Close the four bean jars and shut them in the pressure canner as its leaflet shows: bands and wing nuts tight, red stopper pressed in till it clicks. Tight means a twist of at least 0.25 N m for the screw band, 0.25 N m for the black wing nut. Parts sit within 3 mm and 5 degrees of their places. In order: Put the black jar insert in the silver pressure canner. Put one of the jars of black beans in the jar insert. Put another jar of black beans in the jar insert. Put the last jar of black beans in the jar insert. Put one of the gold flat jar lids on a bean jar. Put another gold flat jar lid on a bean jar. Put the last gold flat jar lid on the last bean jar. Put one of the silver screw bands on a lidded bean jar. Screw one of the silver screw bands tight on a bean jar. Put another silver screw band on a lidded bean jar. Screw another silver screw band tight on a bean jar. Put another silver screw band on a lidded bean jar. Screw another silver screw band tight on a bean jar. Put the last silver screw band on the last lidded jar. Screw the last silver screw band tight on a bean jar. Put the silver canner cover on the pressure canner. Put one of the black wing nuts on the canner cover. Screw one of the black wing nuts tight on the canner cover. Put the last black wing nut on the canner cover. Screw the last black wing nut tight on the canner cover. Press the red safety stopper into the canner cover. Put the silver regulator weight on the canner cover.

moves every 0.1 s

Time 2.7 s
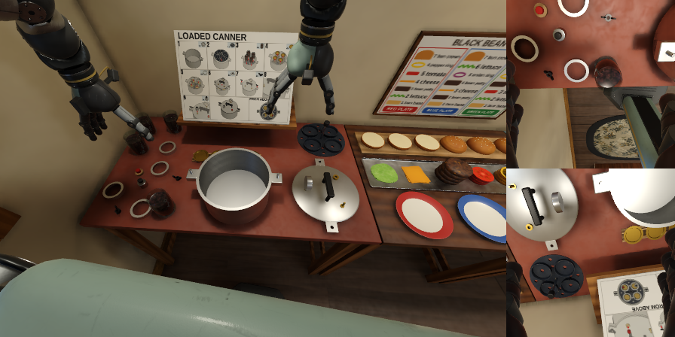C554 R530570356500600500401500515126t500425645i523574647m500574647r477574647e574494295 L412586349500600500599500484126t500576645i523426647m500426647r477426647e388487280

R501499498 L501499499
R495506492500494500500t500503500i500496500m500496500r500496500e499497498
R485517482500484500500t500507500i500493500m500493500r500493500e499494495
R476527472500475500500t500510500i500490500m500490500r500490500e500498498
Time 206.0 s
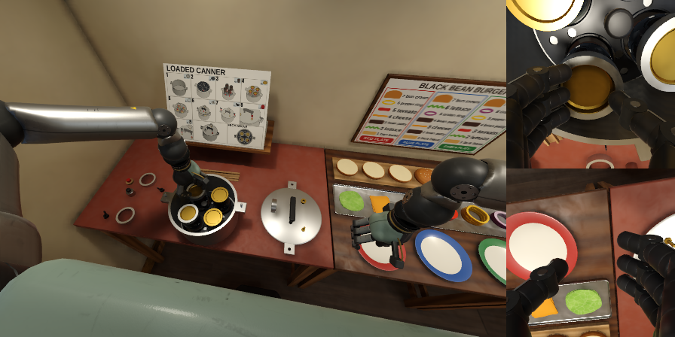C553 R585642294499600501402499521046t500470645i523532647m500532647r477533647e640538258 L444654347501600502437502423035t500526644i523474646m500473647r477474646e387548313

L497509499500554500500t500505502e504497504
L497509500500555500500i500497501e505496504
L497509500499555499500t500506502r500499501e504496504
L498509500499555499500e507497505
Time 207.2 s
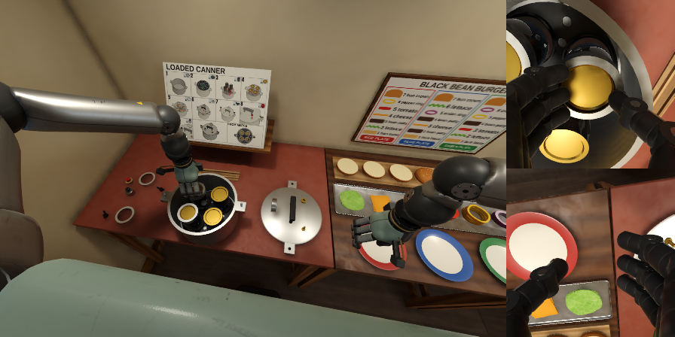C553 R585641294500600501402499521046t500470645i523532647m500532647r477533647e640537257 L444653349500600499500501600035t500526644i523472646m500473647r477474646e391542317

L500510498498555500500t500511503e505504505
L500510497498555500500e506503505
L499510496499555501500t500512503i500498501e505505504
L499510496499555501500e506504504
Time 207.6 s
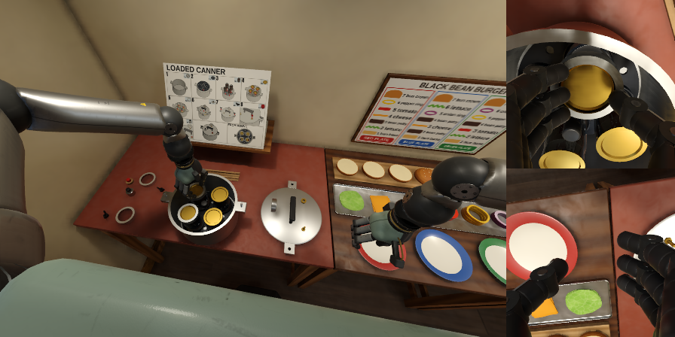C553 R585641294500600501402499521046t500470645i523532647m500532647r477533647e640538258 L445655349499600500573501568035t500526645i523472647m500473647r477474647e392543317

L499510496498555501500t500513503r500496501e503506503
L498510496498555501500i500499501e502508502
L498510496499554501500t500514502e504503503
L498510496499555501500e502506502
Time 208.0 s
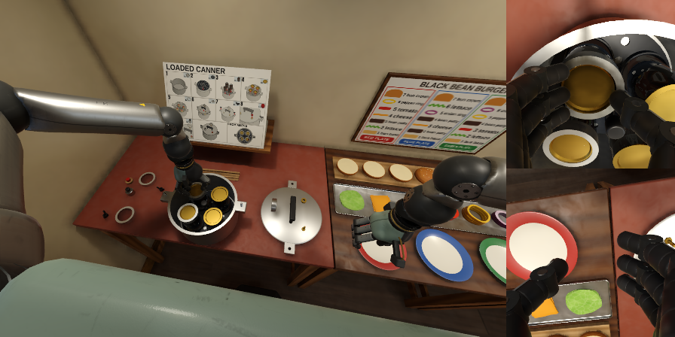C553 R585641294500600501402499521046t500470645i523532647m500532647r477533647e640537257 L445654348499600501600501493036t500527645i523472647m500473647r477473647e392543317

L498510496499555501500t500514502
L498510495499555501500i500498501
L498509495500551501500r500496501
L499504496500532501500
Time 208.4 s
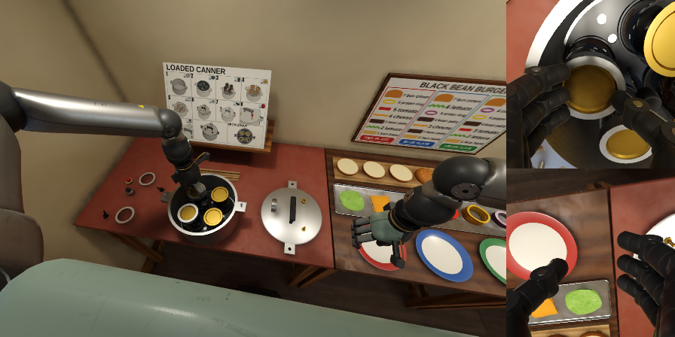C553 R585641294500600501402499521046t500470645i523532647m500532647r477533647e640537257 L445654348499600502565502424037t500528645i523473647m500473647r477473647e391542316

L500499497499509501500i500498500
L500498499499485501500i500498500
L501498500501466500500t500501501r500501500
L501498499501458500500t500492499i500501500r500503499
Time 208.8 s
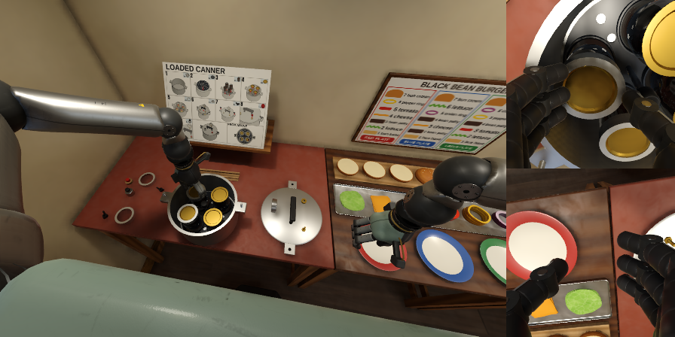C554 R585641294500600500402499521046t500470645i523532647m500532647r477533647e640537256 L445654347499600501571502429049t500539647i523471647m500473647r477470648e391542315

L500499500500457500500t500490498
L500500501500457501500t500491498e504505503
L500501501500461501500
L500504500500476500500
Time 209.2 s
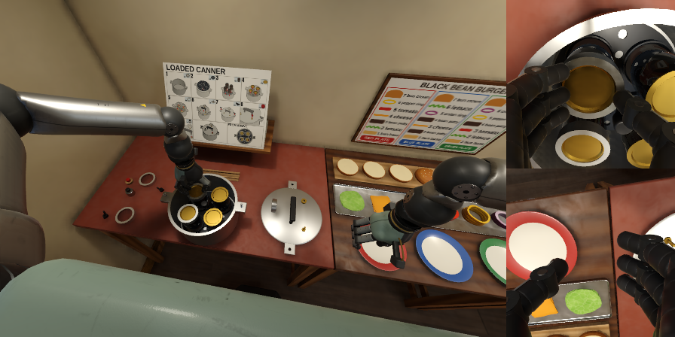C554 R585641294500600501402499521046t500470645i523532647m500532647r477533647e640537256 L446654348498600500600502493039t500530645i523472647m500473647r477472647e392545316

L498509498500492500500
L497511497
L497515496
L496515496
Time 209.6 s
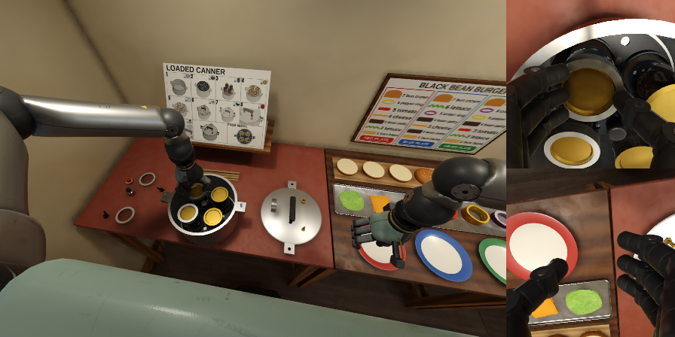C553 R585641294499600501402499521046t500470645i523532647m500532647r477533647e640538258 L445655348498600501600502501039t500530645i523473646m500473647r477472646e391546317

Lm500501500r500500501
L496515496t500496499i500502500m500503499r500501500
Lt500493499i500503500m500504499r500503500
L496515496499502500500i500504500m500504499
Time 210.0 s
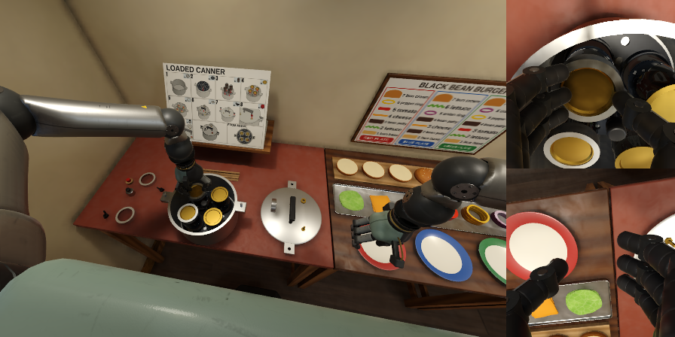C553 R585641294499600501402499521046t500470645i523532647m500532647r477533647e640538258 L445655349498600501600502501037t500529644i523472646m500475646r477472645e391546317

L496518495499514500500t500491499
L495520495499526500500i500505500m500502499r500504500
L495520494498532500500e505502504
L494520494498533500500m500501500
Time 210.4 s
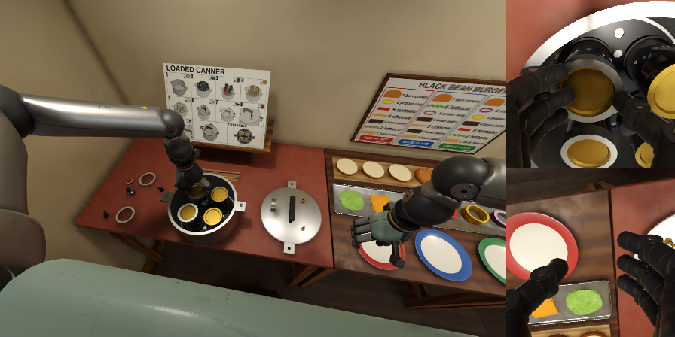C553 R585641295499600501402499521046t500470645i523532647m500532647r477533647e639538259 L445655349498600502595502470033t500529644i523472645m500478645r477471645e391545318

L494520494498533500500
L493520495499533501500t500491498
L493520495499534501500t500491499r500504501
L493520494499532501500t500492499
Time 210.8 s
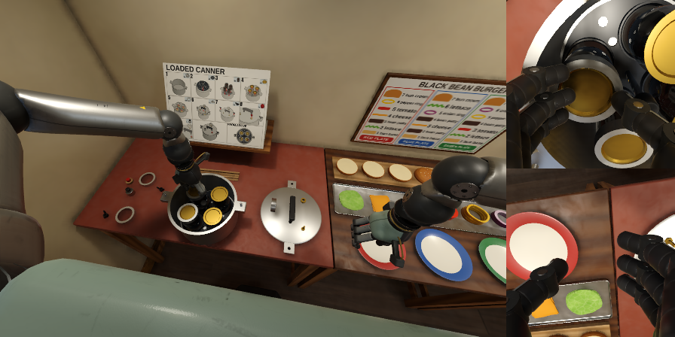C553 R585641295499600501402499521046t500470645i523532647m500532647r477533647e639537259 L445655349499600503570503429032t500528643i523473645m500478646r477472645e391543318

L494520494498520501500
L494520495498508501500
hold
hold
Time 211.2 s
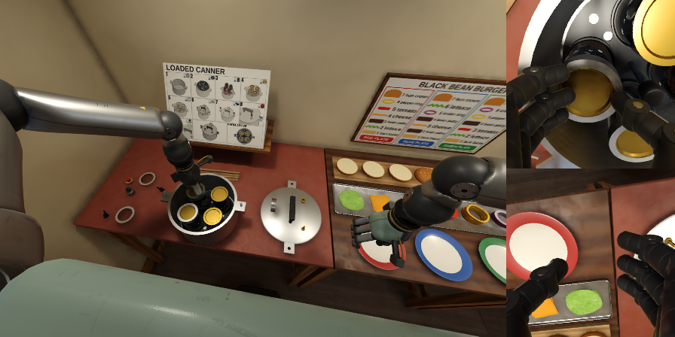C553 R585641295499600501402499521046t500470645i523532647m500532647r477533647e639537259 L445655348499600503557503418032t500528643i523472645m500478646r477472645e391542318

L496509497
L497499498
L498498498r500504500
Lt500495499i500503500m500499500r500501500
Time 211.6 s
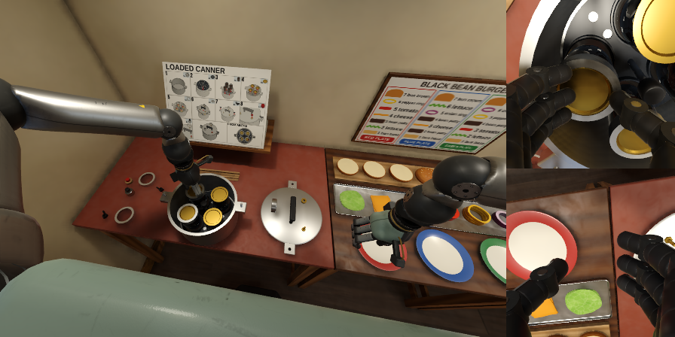C554 R585641294500600500402499521046t500470645i523532647m500532647r477533647e640537257 L445654347498600501557502418031t500527644i523475646m500478646r477475646e392541316

Lt500498499i500499500m500498500r500499500
L499499499t500500501r500498500
Lt500504501i500497501m500495501r500498501
Lt500504502r500498501
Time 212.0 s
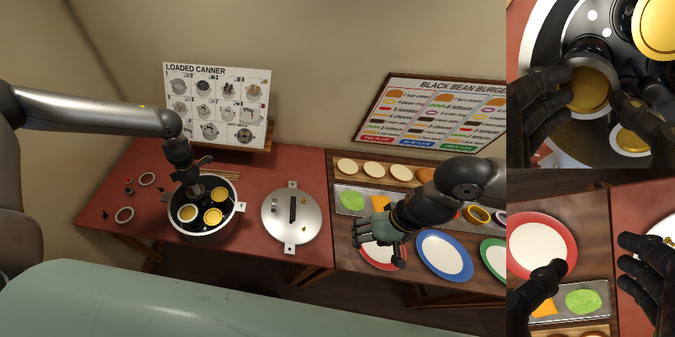C554 R585641294500600501402499521046t500470645i523532647m500532647r477533647e640537256 L445654347498600501556502417033t500527644i523475646m500476646r477474646e392541316

L499488500t500507501i500495501m500493501r500495501
L497471499500498500500t500509500i500492500m500492500r500493500
L484467496500487500500t500510500i500489500m500489500r500490500e482484485
L465476492500473500500t500511500i500488500m500488500r500488500e472490476
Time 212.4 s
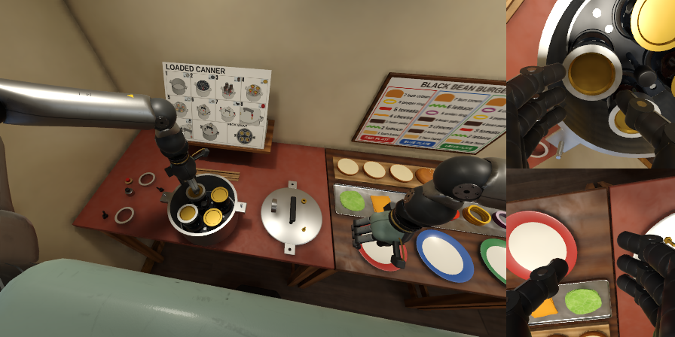C554 R585641294500600501402499521046t500470645i523532647m500532647r477533647e640537256 L442644346498600501563502422049t500535645i523468647m500468647r477468647e387536312

L454487490500464500500t500512500i500488500m500488500r500488500
L451494491500461500500t500512500i500488500m500488500r500488500
L451497491500461500500t500512500i500489500m500489500r500489500
L451496492500461501500
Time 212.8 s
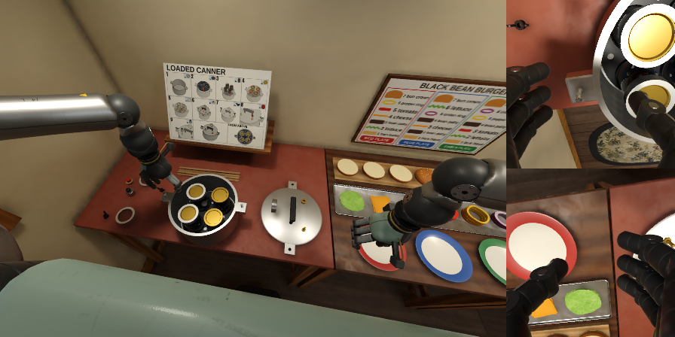C554 R585641294500600501402499521046t500470645i523532647m500532647r477533647e641538257 L422641343498600501595502469076t500547645i523454647m500454647r477454647e374539298

L452496491500461501500
L452497491500461501500
L453499491500462501500
L453502491500462501500
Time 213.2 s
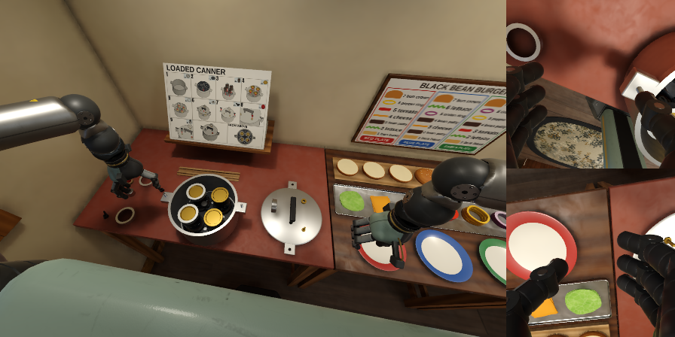C554 R585641294500600501402499521046t500470645i523532647m500532647r477533647e640538257 L400640339498600499596502528084t500552645i523450647m500450647r477450647e364543283

L453508491500462501500
L452515491500462501500
L455526492500465501500
L461538493500468501500
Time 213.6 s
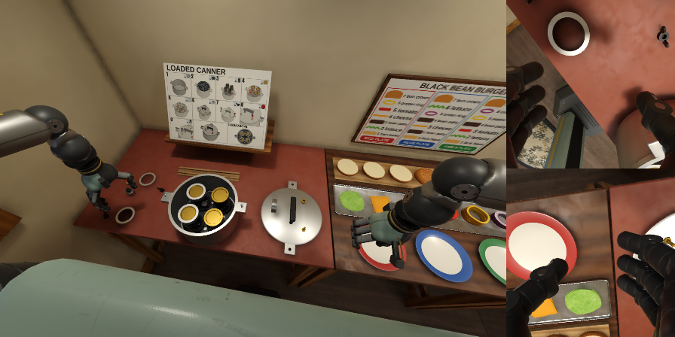C554 R585641294500600501402500521046t500470645i523532647m500532647r477533647e641538257 L379648336498600498566503575085t500552645i523450647m500450647r477450647e360547273

L470547494500475501500
L480552495501484500500
L489548497501491500500e507513516
L496539498501496500500e507515514
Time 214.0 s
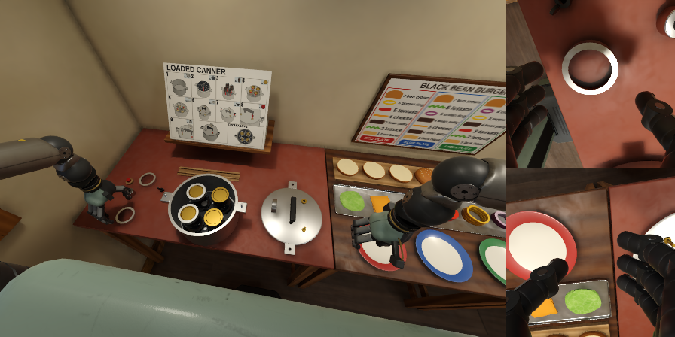C554 R585641294500600501402500521046t500470645i523532647m500532647r477533647e641537257 L369669334499600497542503591085t500552645i523450647m500450647r477450647e362550278

L500522499501499501500e505509510
L501507498
hold
hold
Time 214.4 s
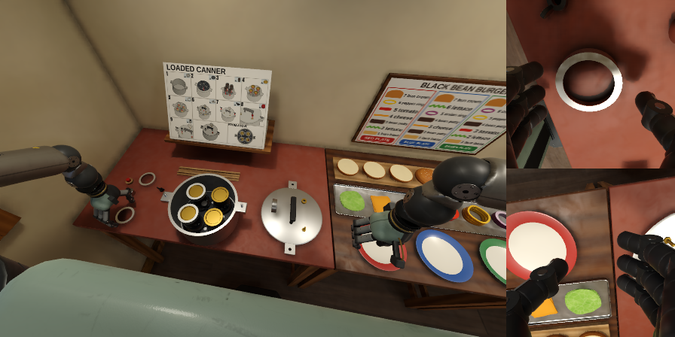C554 R585641294500600501402500521046t500470645i523532647m500532647r477533647e641537257 L369675334498600497541503591085t500552645i523450647m500450647r477450647e363553281

hold
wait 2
L501499499
hold
hold
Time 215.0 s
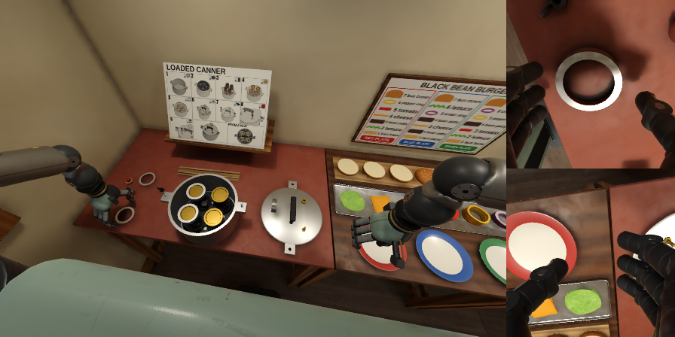C554 R585641294500600501402500521046t500470645i523532647m500532647r477533647e641537257 L369675334498600497541503591085t500552645i523450647m500450647r477450647e363552281

L500506498t500498500m500501500r500501500
L500514497500499499500
L500516497t500494500i500502500m500502500r500502500
L500513498t500499500i500501500m500501500r500501500
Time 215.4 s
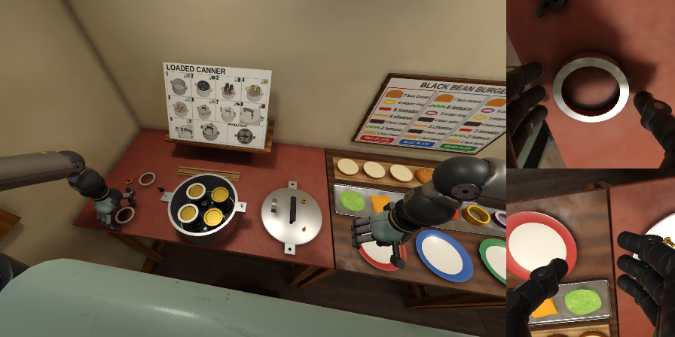C554 R585641294500600501402500521046t500470645i523532647m500532647r477533647e641537257 L369681333499600497540503592081t500549645i523450647m500451647r477451647e365554283

L500507499t500499500m500501500r500501500
Lt500495500i500504500m500504500r500504500
Lt500502500i500501500m500501500r500501500
Lt500497500i500503500m500502500r500502500
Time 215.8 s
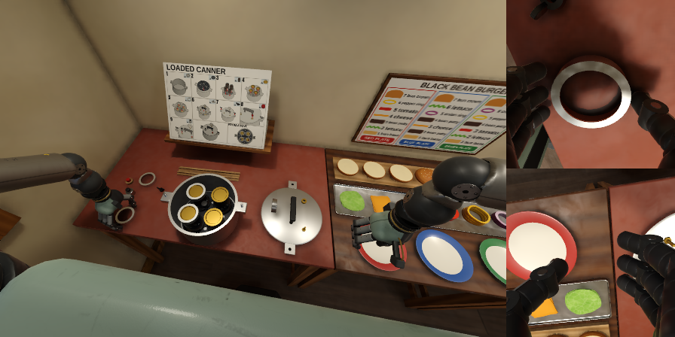C554 R585641294500600501402500521046t500470645i523532647m500532647r477533647e641537257 L369682333499600497540503592078t500548645i523453647m500453647r477453647e365555284

Lt500502500m500501500r500501500
Lt500497500i500505500m500505500r500505500
L501500499t500494500i500508500m500508500r500508500
Lt500490500i500510500m500511500r500511500
Lt500490500i500510500m500511500r500510500
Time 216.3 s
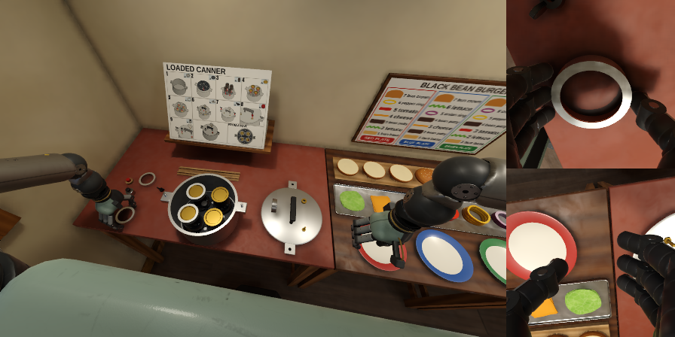C554 R585641294500600501402500521046t500470645i523532647m500532647r477533647e641537257 L369682333499600497540503592070t500545645i523458647m500457647r477458647e365555284

Lt500503500i500505500m500499500r500505500
Lt500501499i500501500m500500499r500500499
Lt500490498i500503499m500505499r500503499
Lt500479497i500508499m500511499r500509499
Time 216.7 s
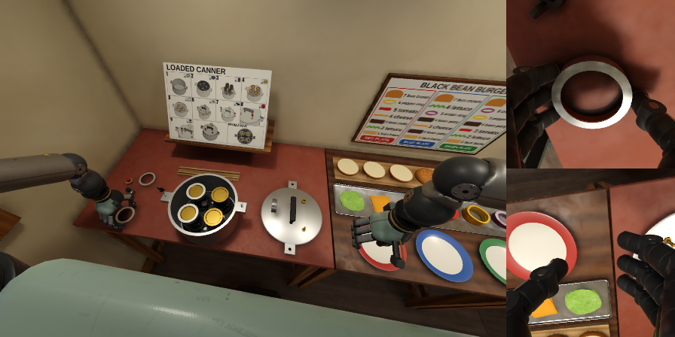C554 R585641294500600501402500521046t500470645i523532647m500532647r477533647e641537257 L369682333499600497540503592070t500545645i523464647m500458646r477464646e365555284

Lt500472495i500513498m500514499r500513498
Li500513498m500515499
L500500499t500473494i500515497m500517498r500514497
hold
Lt500474495r500514498
Li500514498
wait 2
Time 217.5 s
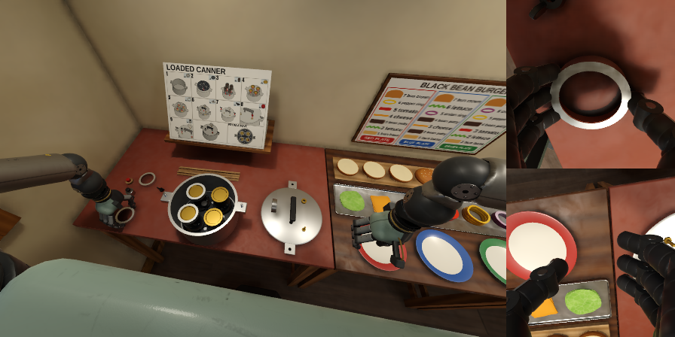C554 R585641294500600501402500521046t500470645i523532647m500532647r477533647e640537257 L369682333499600497540503592066t500542645i523465646m500458646r477465646e365555284

L502480500
L503460500
L509447500501497500500
L516442500500495500500
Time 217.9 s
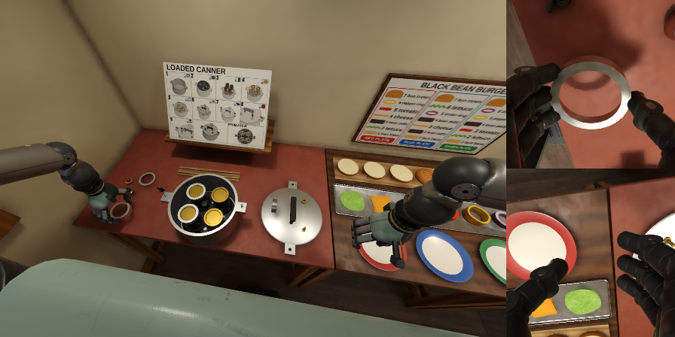C554 R585641294500600501402500521046t500470645i523532647m500532647r477533647e641537257 L371668334499600498538502592066t500542645i523465646m500458646r477465646e362551276

L526443501499492500500
L536448503499488500500
L546458505499485500500
L554468507499483500500
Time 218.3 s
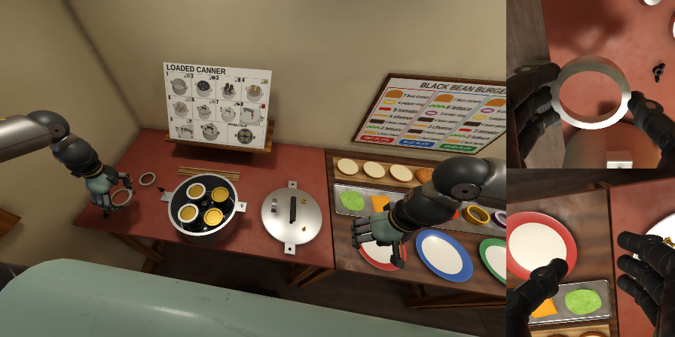C554 R585641294500600501402500521046t500470645i523532647m500532647r477533647e641537257 L385646335500600498522502597066t500542645i523465646m500458646r477465646e360548274

L559479507499481500500e512493530
L562486506500480500500e515492536
Re499498502 L562494506500480500500e521494540
L563499506500480500500
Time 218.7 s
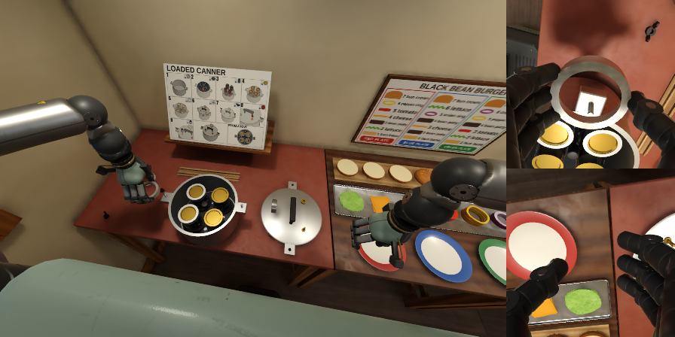C554 R585642294500600500402500521046t500470645i523532647m500532647r477533647e640538257 L412641339500600498493502600066t500542645i523465646m500458646r477465646e367546288

L563503506500479500500
L563506506500479500500e534501544
Re500504499 L562507506500479499500e540495544
L561507506500480499500e542496541
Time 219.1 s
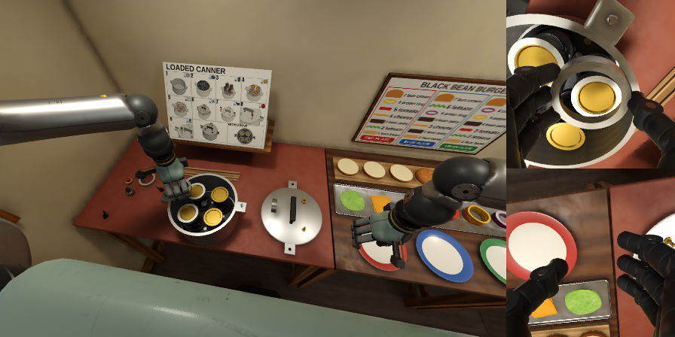C554 R585641294500600501402500521046t500470645i523532647m500532647r477533647e640537256 L439642342501600498462502593066t500542645i523465646m500458646r477465646e381544307

L561506507500480500500
L559508506500480500500
L550507505500483500500
L537503503501487499500
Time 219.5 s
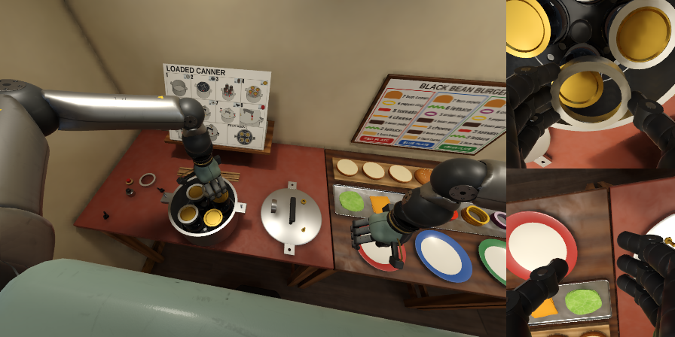C554 R585642294500600501402500521046t500470645i523532647m500532647r477533647e640538257 L465647345501600497438503578066t500542645i523465646m500458646r477465646e401548322

L519501501501493499500
hold
hold
hold
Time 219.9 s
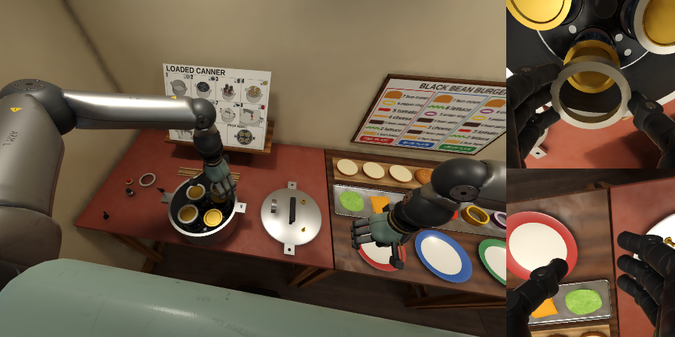C554 R585642294500600501402499521046t500470645i523532647m500532647r477533647e640538257 L470647346502600498433502574066t500542645i523465646m500458646r477465646e404549324

hold
hold
hold
L498500499
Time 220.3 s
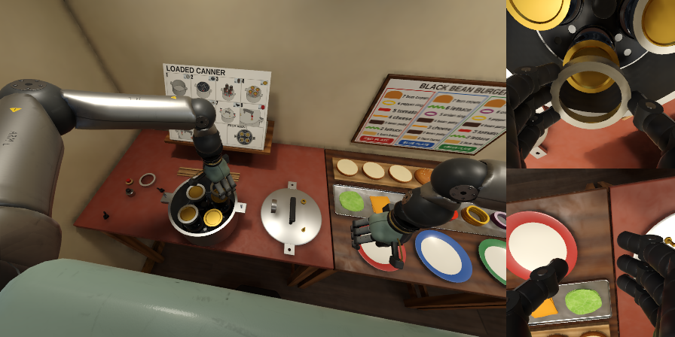C554 R585642294500600501402499521046t500470645i523532647m500532647r477533647e640538257 L470648346502600498433502574066t500542645i523465646m500458646r477465646e404549323

hold
hold
hold
L497509495
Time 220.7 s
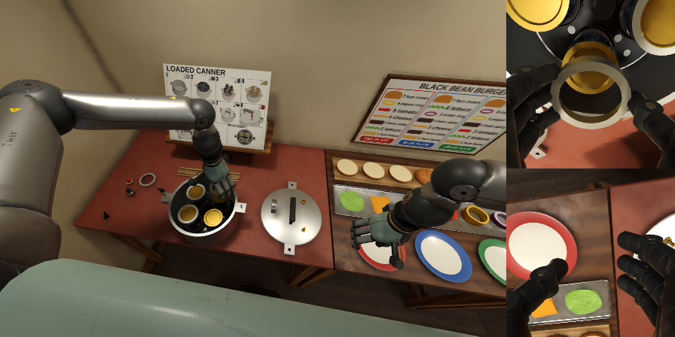C554 R585642294500600501402499521046t500470645i523532647m500532647r477533647e640538257 L469648346502600498433502574066t500542645i523465646m500458646r477465646e404549323

L494519492
L495523494
L498521498500501500500
L499514498500508500500
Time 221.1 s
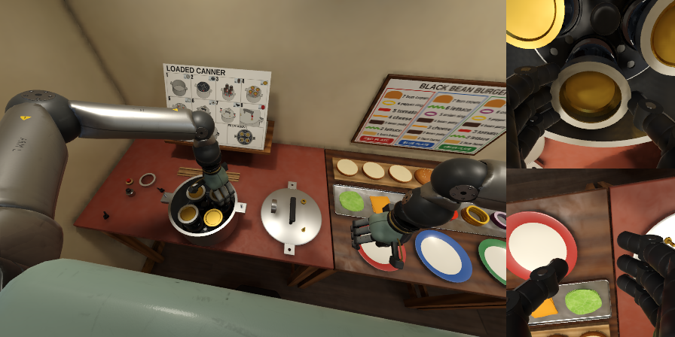C554 R585642294500600501402499521046t500470645i523532647m500532647r477533647e640538257 L468657344501600498433502575066t500542645i523465646m500458646r477465646e404554323

L500505499500517500500
L499502499500528500500
L499502498500536500500e507493504
L499502498500538500500
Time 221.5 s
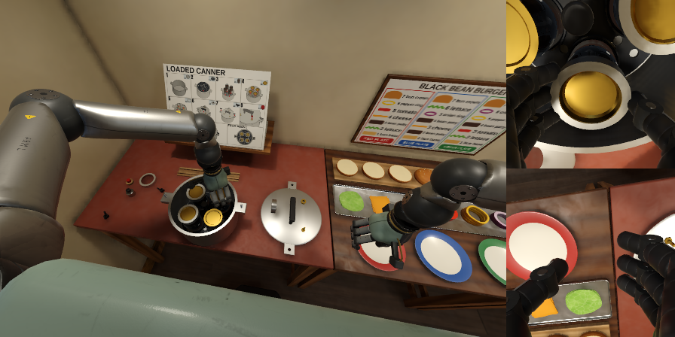C554 R585642294500600501402499521046t500470645i523532647m500532647r477533647e640538257 L468658344501600497467503594066t500542645i523465646m500458646r477466646e405553324

L499502499500535500500
L499502499500522500500r500515497
hold
hold
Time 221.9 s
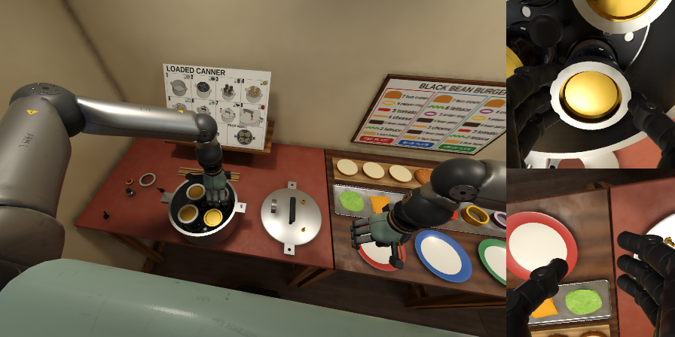C554 R585642294500600501402499521046t500470645i523532647m500532647r477533647e640538257 L468658344500600497500503600066t500542645i523465646m500458646r477466646e407551325

L499501498t500480497i500511498m500512499r500511498
Lt500493500i500504500m500504500r500504500
L499500499t500501500i500499500m500499500r500499500
hold
L499499499i500499500m500499500r500499500
L499496499500497500500t500501500i500499500m500499500r500499500
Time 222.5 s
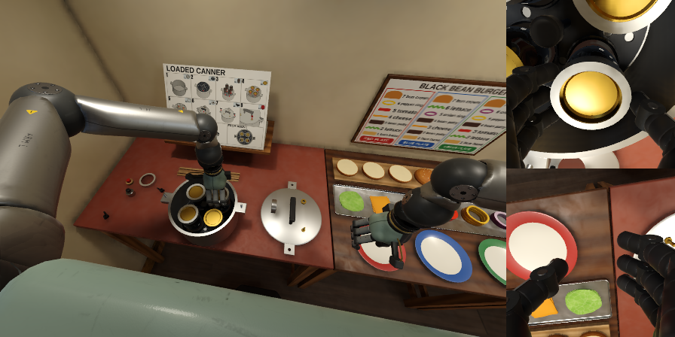C554 R585642294500600501402499521046t500470645i523532647m500532647r477533647e640538257 L468658344500600497499503600070t500545645i523463647m500457646r477464646e407551324

L499493499500480500500t500502500i500497500m500497500r500497500
L499490499501461500500t500505500i500492500m500495500r500493500
L499489499501453500500t500504500i500491500m500496500r500491500
L499490499500456500500t500502500i500494500m500499500r500493500e496500498
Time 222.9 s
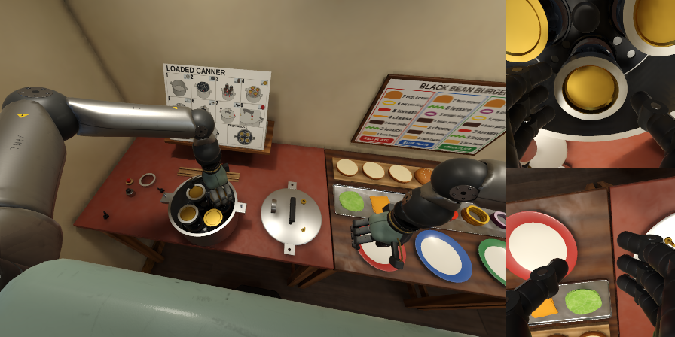C554 R585642294500600501402499521046t500470645i523532647m500532647r477533647e640538257 L468654344502600498446502584078t500548645i523456647m500453646r477457647e404552323

L499494499500474500500t500499500m500501500r500497500
L499498499500490500500m500502500
hold
hold
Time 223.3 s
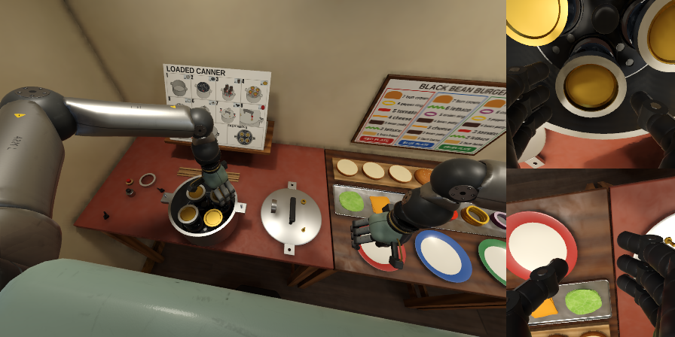C554 R585642294500600501402499521046t500470645i523532647m500532647r477533647e640538257 L468653344502600498433503574076t500547645i523455647m500454646r477455646e403552323

L500499499500480500500t500498500i500502500m500502500r500502500
L499499498500458501500t500495500i500505500m500505500r500505500
L499500497500450501500t500492500i500509500m500508500r500509500
L500500498500449500500t500489500i500511500m500511500r500511500
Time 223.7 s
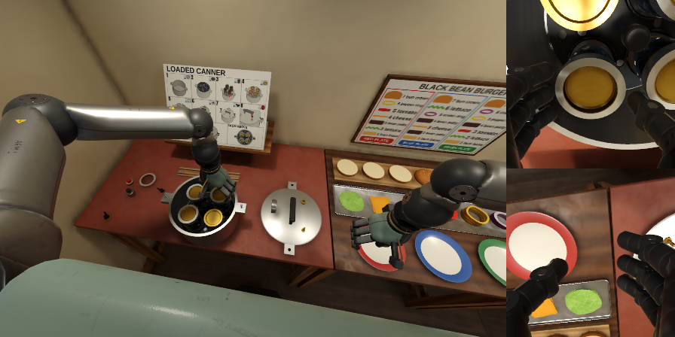C554 R585642294500600501402499521046t500470645i523532647m500532647r477533647e640538257 L468653343502600499405502532068t500544645i523459647m500458646r477460646e402555322

L500500499501448500500t500488500i500512500m500512500r500511500e500501500
L499500498500448500500t500488500i500511500m500512500r500505500e502493502
L499500498500448500500t500495500i500505500m500505500r500505500
L500499498500449500500t500495500i500504500m500505500r500504500e501503500
